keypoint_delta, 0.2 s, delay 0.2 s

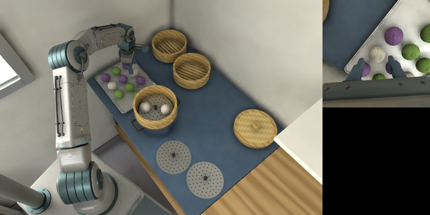R -198 983 822, 0 100 0, -14 0 -99, 54. Camera 1042, -5 86 51, 100 5 0

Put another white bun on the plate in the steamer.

R501536498500500493502500507
